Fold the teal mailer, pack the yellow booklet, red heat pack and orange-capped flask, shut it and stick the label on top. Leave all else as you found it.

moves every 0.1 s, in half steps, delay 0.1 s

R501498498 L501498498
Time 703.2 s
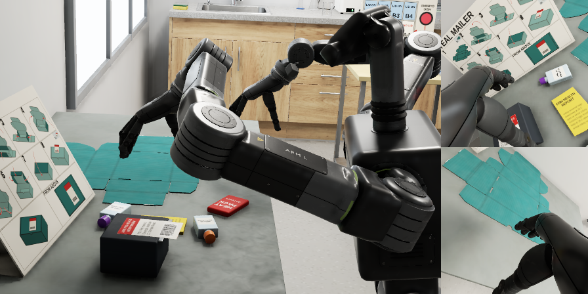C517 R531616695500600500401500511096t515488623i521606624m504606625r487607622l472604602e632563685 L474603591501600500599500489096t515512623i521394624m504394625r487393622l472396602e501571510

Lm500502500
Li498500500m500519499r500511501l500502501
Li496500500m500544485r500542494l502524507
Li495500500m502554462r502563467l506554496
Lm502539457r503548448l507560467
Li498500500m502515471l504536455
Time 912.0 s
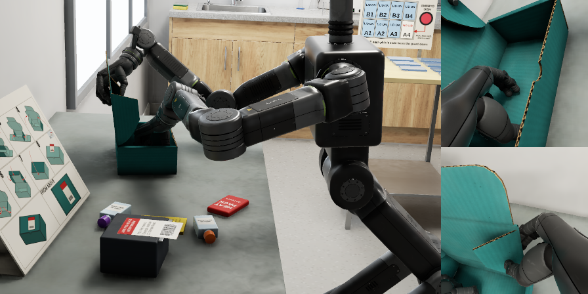C517 R431613740518571432402510485013t514529622i521557623m506557625r490541557l478541551e509621769 L464647709500600500579500438053t515487625i524419625m506418625r490460566l479461560e508600620

R497484566t501492502i502511502m501514500l501498506e497484569 Lm501499502
R496484571t500498501i501504501m500505501r500499505e500480576
R496486564t500502501i501501500m500499501l500500503e501480567
R498490548r500500504l500500502e500484544 Lm501499501
R497494525r500500502l500500502e499490522 Lt500493499i500499499
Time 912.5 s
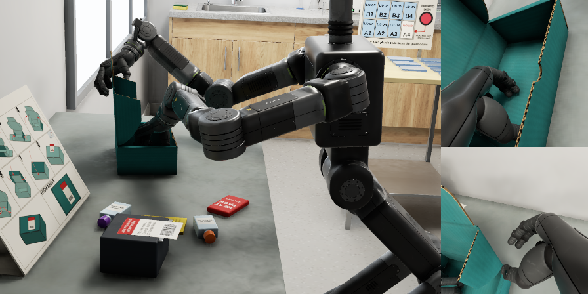C517 R431609756518571432402510485033t515522624i523570625m506571625r490540564l479540558e509617784 L464647710500600500579500438053t515487625i523420625m506419625r490460566l479461560e508601620

R499498509r500500502
Li500499500
Lm501500502
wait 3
R496502502 Li501500501
R494504501
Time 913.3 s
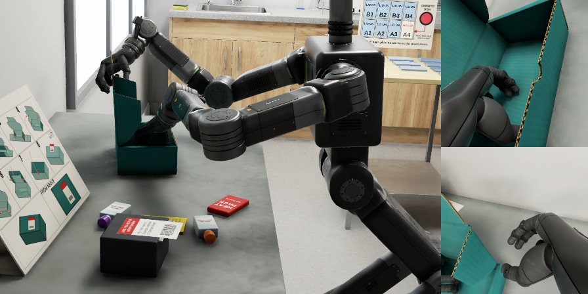C517 R430609758518571431402510485032t515523625i523570625m506570625r490540566l479540559e509616785 L464647710500600500579500438054t515487624i523419625m506419625r490460566l479461560e508601620

R496502502 Lt499493500m501500502
hold
hold
hold
Re506496526
Re511492547
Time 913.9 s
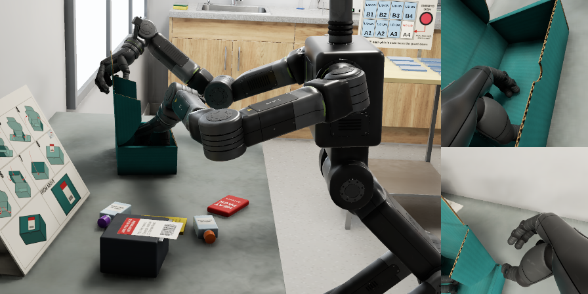C517 R430609758518571431402510485032t515523625i523570625m506570625r490540566l479540559e509616786 L463647709499600501579501438053t515487624i524420626m507419625r490460566l479461560e509601620

Re515486562 Li500499500
Re514482559 Lt499493500
Re514478556
Re513474554
Re513470554 Li501498499
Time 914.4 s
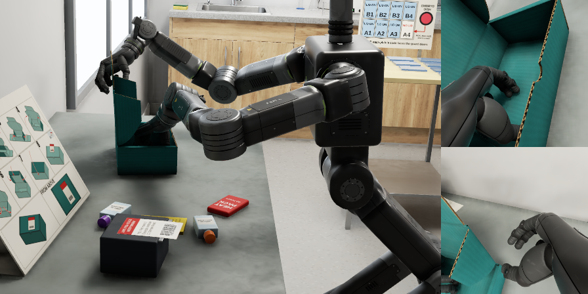C517 R430609758518571432402510485032t515523625i523570625m506570625r490540566l479540559e513611800 L464647710500600501579501438053t515487624i524420626m506419625r490460566l479461560e509601620

Re513466551
Re511462547
Re510460541 Li500501500
Re510458537 Lt499493500
Re510456534
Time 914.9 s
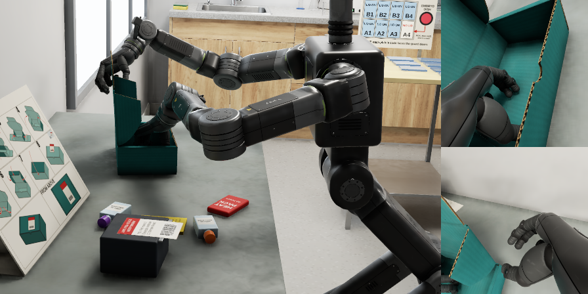C517 R430609758518571432402510485032t515523625i523570625m506570625r490540566l479540559e516604810 L463647710500600500579500438053t515487624i524419625m506419625r490460566l479461560e508601620

Re508454530
Re507452527
Re507452522 Lm501500501
R498500499e504452518
Re504452515
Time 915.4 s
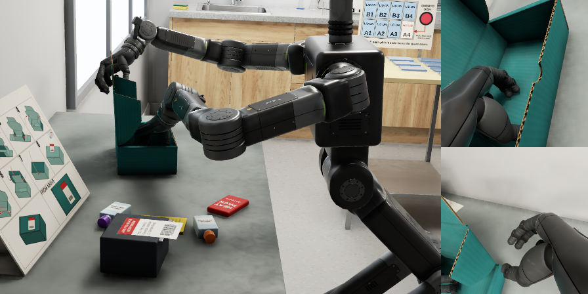C517 R430609758518571431402510485032t515523625i523570625m506570625r490540566l479540559e518593817 L463647710500600500579500438053t515487624i524419625m506419625r490460566l479461560e508601620

Re502454511
Re506456509
Re505454506
Re500458503
hold
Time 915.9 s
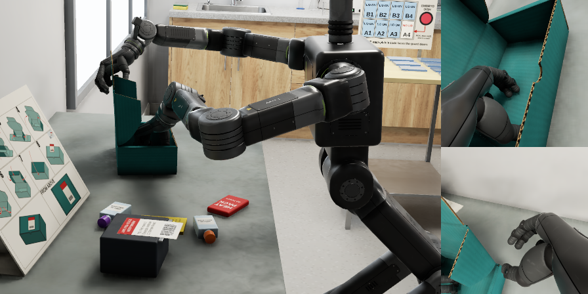C517 R430609758518571431402510485032t515523625i523570625m506570625r490540566l479540559e519580820 L464647710500600500579500439053t515487624i524419625m506419625r490460566l479461560e508601620

hold
hold
hold
R514480505506500509500t500498500i500502500m500502500
R529458511512502518500
R547428516518502530500
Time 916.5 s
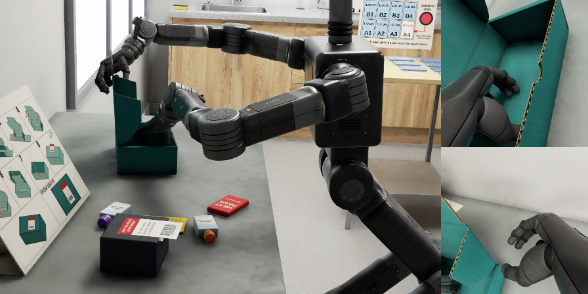C517 R430609758517572432401509485033t515523625i524570625m506571625r490540566l479540559e520578821 L463647710500600500579500438053t515487624i524419625m506419625r490460566l479461560e508601620

R557410513522502538500e573450557
R553398501523504541500
R541396480520506537500
R524400456515508530500 Lm501500502
R509402435513508526500 L507534497t499494500m501500502
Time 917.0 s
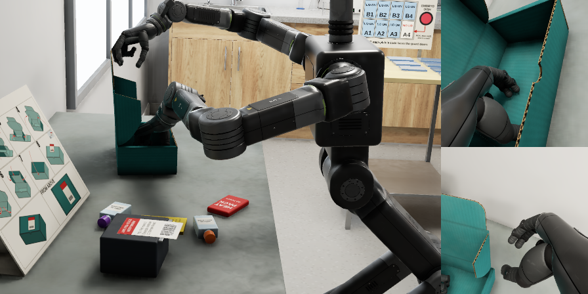C517 R442586760489584446403479489036t515521625i524572625m506572625r490540566l479540559e535565831 L464647710500600500579500439053t515487624i524419625m506419625r490460566l479461560e508600620

R494416422511506523500e475442463
R481434413512504521500
R464460406513502519500
R452480402513498519500
R453496415512496518500
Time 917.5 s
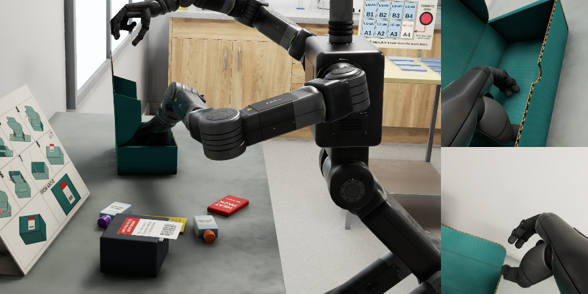C517 R438569740471585456408462489036t515521625i524572625m506572625r490540566l479540559e525554819 L464647710500600500579500439053t514487624i524419625m506419625r490460566l479461560e508601620

R463500434508496513500
R480502463504498508500
Lt500494500
R497500500
hold
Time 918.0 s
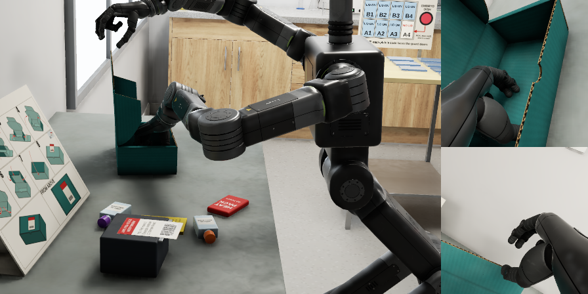C517 R432569729465584459412456485036t515521625i524572625m506572625r490540566l479540559e520553812 L464647710500600500579500438053t515487624i524419625m506419625r490460566l479461560e508601620

hold
hold
R500516500e502498501
R500532500
R500548500 Lm502500502
R500552500
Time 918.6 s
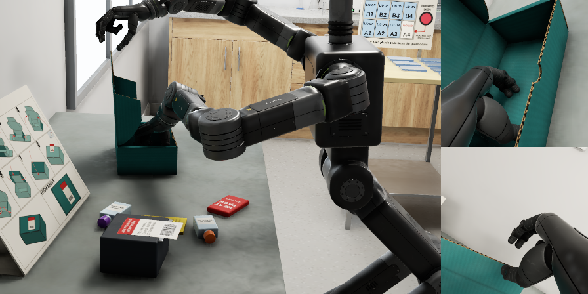C517 R432573729465584459412456485036t515521625i524572625m506572625r490540566l479540559e520554813 L464647710500600500579500438053t515487624i524419625m506419625r490460566l479461560e508601620

R502546501
R502532501
R500518500 Lt500494500
hold
hold
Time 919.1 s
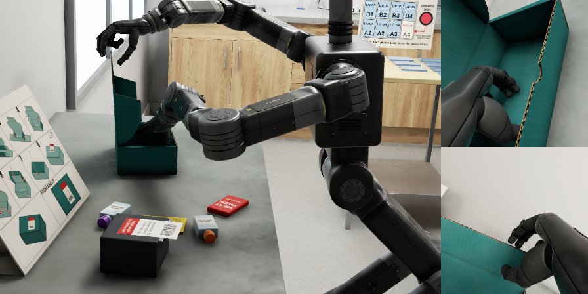C517 R433581729465584459412456485036t515521625i524572625m506572625r490540566l479540559e519558815 L463647710500600500579500439053t515487625i524419625m507419625r490460566l479461560e508601620

hold
Rt500506500i500496500m500495500
hold
Rt500506500i500496500m500495500 Lm501499502
Rt500505500i500496500m500495500 Lm501499501
Rt500505500m500495500
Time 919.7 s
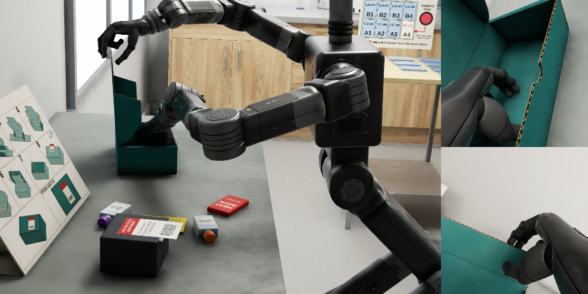C517 R432581729465584459412456485025t515528625i524567625m506567625r490540566l479540559e519558815 L463647710500600500579500439053t515487625i524419625m507419625r490460566l479461560e508601620

Rt500504500i500496500m500495500
Rt500505500i500496500m500495500
Rt500505500i500496500m500495500
Rt500505500i500496500m500495500
Rt500505500i500496501m500495500
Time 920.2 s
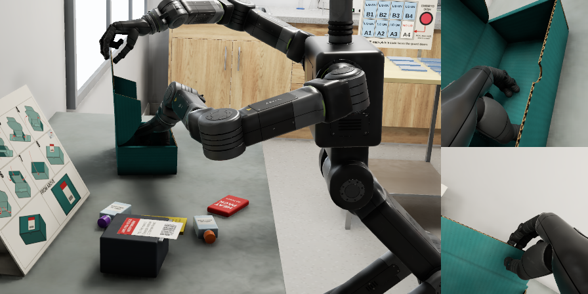C517 R432581729465584459412456485008t515536625i524560625m506558626r490540566l479540559e519558815 L464647710500600500579500439053t515487624i524419625m507419625r490460566l479461560e508601620

Rt500505500i500496500m500494500 Lt500495500
Rt500506500i500494500m500494500 Lm500499502
Rt500501500m500499500
Rt501514494i499494497m499494496r500500499l500500499
Rt503527488i497488495m499489493r500500497l500500497 Lm501499502
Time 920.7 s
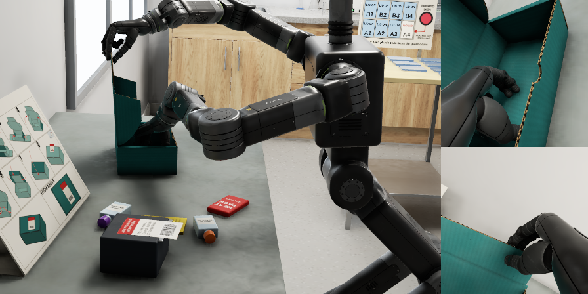C517 R433581729465584459412456485002t515538626i524557626m506553626r490540566l479540559e519558815 L464647710500600500579500438053t515487624i524419625m506419625r490460566l479461560e508601620

Rt504535481i496484492m499485490
Rt504533483r500500497l501501498
Rm499484491r500500497l501501498
Ri498484493r500500497l501501498
Rr500500497l500500498
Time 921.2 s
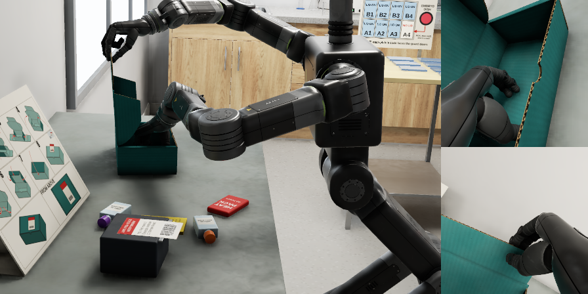C517 R433581729465584459411456485000t515541624i522556625m505553625r490540561l479541555e519558814 L464647710500600500579500438053t515487624i524419625m506419625r490460566l479461560e508601620

hold
Rr500501497l500500498
hold
hold
R498496503t504532484r499501499l500501498 Lm502499502
Lt501496500
hold
Rr500502499
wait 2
R505498503499502509500 Lm501499502
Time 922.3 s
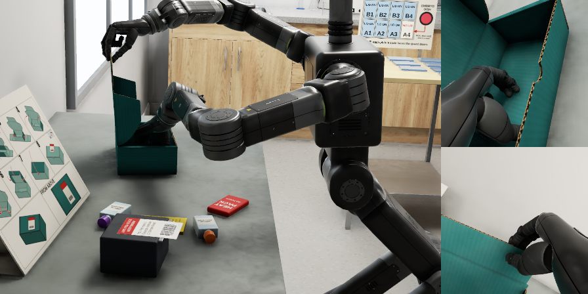C517 R432581729465585459411456485000t515541624i523556625m506553625r490543556l478542551e519558814 L463647710500600500579500438053t515487624i524419625m507419625r490460566l479461560e508601620

R515502506496502519500
R527506507494500533500
R531510508494500543500t503531484m499484490 Lm500499502
R527518507494500547500
R518524506492500549500 Lt500496499
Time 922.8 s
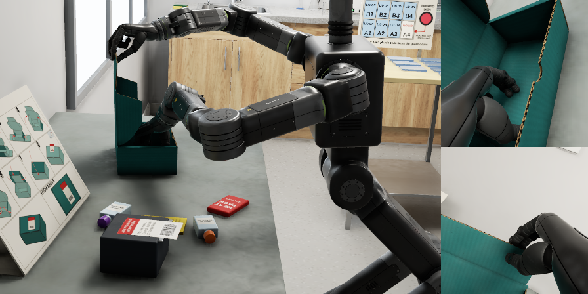C517 R437581730447573457424437487000t515542624i523557625m506553625r490543556l478542551e522570822 L464647710500600500579500438053t515487624i524419625m506419625r490460566l479461560e508601620

R512532504491498547500e510610520
R508542503491500547500e512616511 Lt501496500
R505556503492500546500t501529485i497480492e515622503 L505534496
R502570501493500541500 L505536496
R493576500493500534500t503528484i497481492 Lm501500501
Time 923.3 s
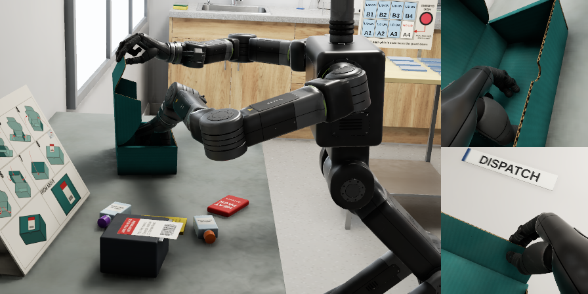C517 R440586731423543453455411492000t516545623i524558626m506555626r490543556l478542551e525596824 L464647710499600501579501438053t515486624i524419625m506418625r490460566l479461560e509601620

R488572499494500530500
R486560500495500524500
R488550499497500518500t504529484i497485494 Lt501497501
R491534499499500509500
R493524500t504531483i497488495 Lm501501502
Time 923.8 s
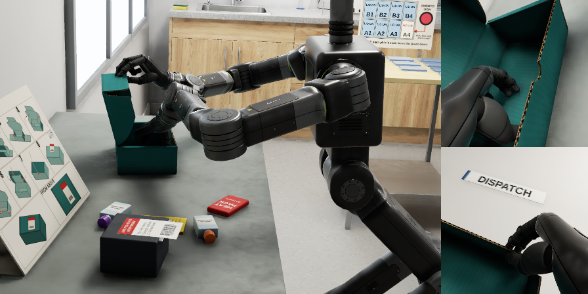C517 R439596730416524452475403496000t516543624i524555625m506556626r490543556l478542551e528612820 L464647710500600500579501438053t515486624i524419625m506418625r490460566l479461560e508601620

Lt501498501
hold
Lm501501501
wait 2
R496502499500500500500t505532483 Lt501499500
hold
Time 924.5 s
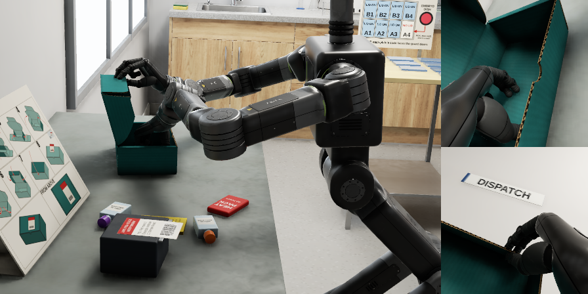C517 R438597730415521452479402496000t516543624i525555625m506556626r490543556l478542551e528614819 L464647710500600500579500438053t515487625i524419625m506419625r490460566l479461560e508601620

hold
R497508500 Lm501501501
R497500500500500500500
hold
hold
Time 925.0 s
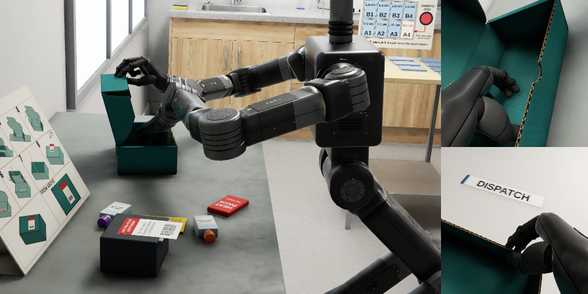C517 R438595731415519452480402496000t516543624i525555625m506555626r490543556l478542551e528614819 L464647710500600500579500438053t515487624i524419625m506419625r490460566l479461560e508601620

hold
Rt505532482
Rt503517493i498493498m499490496
Rt499500500i500499500m500499500
Rt500499500i500501500m500501500
Rt500499499i500501499m500501499
Rt500499499i500502499m500501499
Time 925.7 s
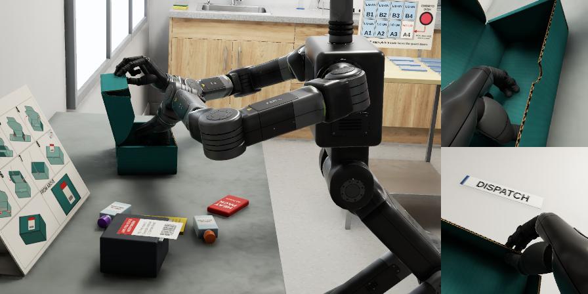C517 R438595731415519452480402496002t516541624i525557625m506558626r490543556l478542551e528614819 L464647710500600500579500438053t515487624i524419625m506419625r490460566l479461560e508601620

Rt500497500i500502500m500502500
Rt500490501i500508500m500507499r500498503l500499503
Rt499485501i500514500m500513499r500497504 Lm501501502
Rt499482500i500519499m500518498r500498506l501498506
Ri498511500m500511500l500499504
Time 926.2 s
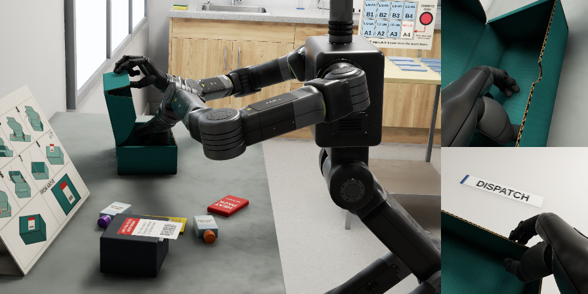C517 R438596731415520452480402496026t515529624i525570625m506570625r490541560l478541554e528614819 L463647710500600500579500438053t515487624i524419625m506419625r490460566l479461560e508601620

Rt500493500i498502500m500502500r500500504l500500503
Ri499496500r500500504l500500502
Ri500494500m500496500r500500505
Ri500493500r500500505
R498504499501500496500i499492500m500495500r500501504l501500501 Lm501500501
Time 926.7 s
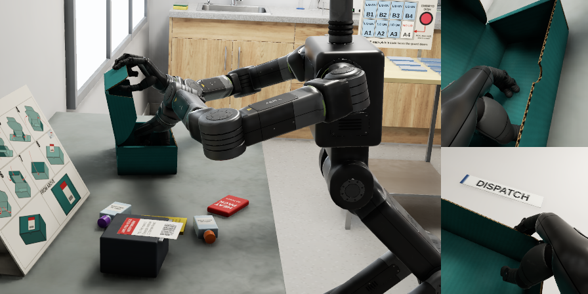C517 R438596731415520452479402497044t515519624i524579625m506577626r490539566l478539558e528614819 L463647710500600500579500438053t515488624i524419625m506420625r490460566l479461560e508601620

R503508500501498491500i499491500
R509500501504498488500i499490499m500494499r500502503
R518484503504498483500i499489499
R525464503506500482500i499488499m501492498r499502503 Lm500500502
R534452504506498477500i499487498
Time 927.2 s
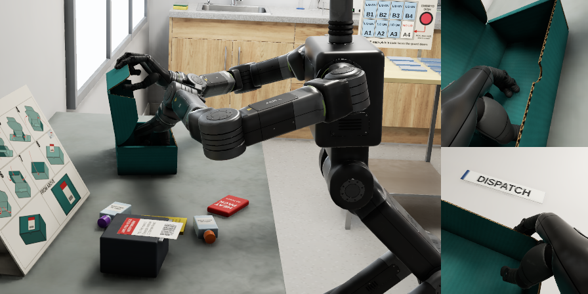C517 R441594731417527452471404496044t515519624i524579626m506577626r491539567l479539559e529612821 L463647710500600500579500438053t515487624i524419625m507419625r490460566l479461560e508601620

R543442506507498473500i499487498m500494498r499503502 Lm500499502
R554434507507498466500e509390539
R554442507507498463500i500502500m500502500r500501499
R546454508507500466500i501507501m500504501r500500498
R529474504505500476500i501507501 Lm501499502
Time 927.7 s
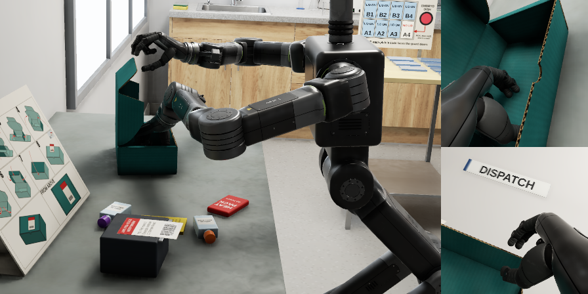C517 R453582733426549453449415492036t515519624i523569624m507571624r490541568l479540559e530591829 L464647710500600500579500438053t515487624i524419625m506419625r490460566l479461560e508601620

R513486502504500488500
Rr500499499
hold
Lm501498502
Rr500500499 Lt501497500
R497500498
R496502495
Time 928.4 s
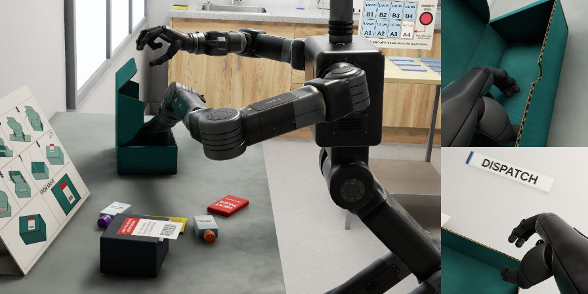C517 R456579734430555454442419490040t515519624i524574625m507574625r490540566l479540559e532584831 L464647710500600500579500438053t515487624i524419625m506419625r490460566l479461560e508601620

Lt501497501
hold
hold
R506510512504496491500 L505520496t501500500i499498500m501496501
R517520527508494481500 L505502496t502507500i499492501m501489501
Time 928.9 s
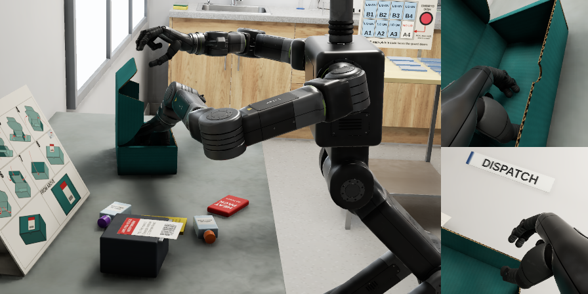C517 R456580734432557454441420489040t515519624i524574625m507574625r490540566l479540559e532583832 L464647710500600500579500438053t515486625i524419625m506419625r490460566l479461560e508600620

R534532549516490467500 L506470499500500500500t501515500i500487501m501482501
R548542564520488458500 L504436501t500520499i500484500m501474499
R557546572523486450500 L509408501t499516499i500489500
R559548572523484450500 L518402498502500501500i500493500m499495499
R556550569522484449500 L531404495502496501500i500496500m499503501e496448492
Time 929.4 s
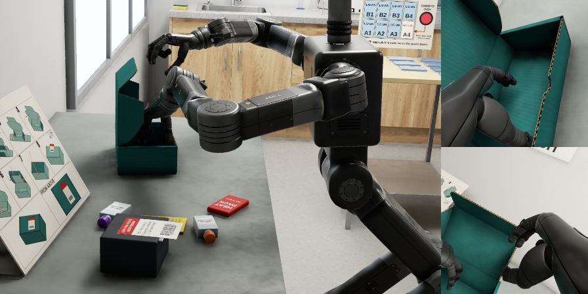C517 R466590747456580459422444473040t515519624i524574625m507574625r490540566l479540559e545576840 L465635710500600500579500438096t516508624i524400626m508393625r490460566l479461560e507596619

R554554568523484447500 L541412487500490500500m499504501
R557554568524484449500 L550434472500474500500
R557554568524482449500 L551460456500458500500t500499500
R557554568524482449500 L551480443500446500500
R556556567524484449500 L549488439500440500500
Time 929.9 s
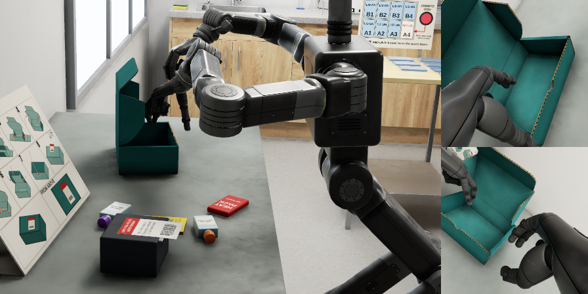C517 R482605767503597475412490454040t515519624i524574625m507574625r490540566l479540559e558574844 L476618703499600500591501460096t515509624i524399626m506397626r490460566l479461560e509585615

R554558568526484447500 L548494436500440500500
R553556567524484449500e494496498 L545494434500444500500e506496495
R545546554520486458500 L538496429500458500500e519490470
R532532538516490470500 L529498425500476500500e534490448
R519516518 L518500420500498500500
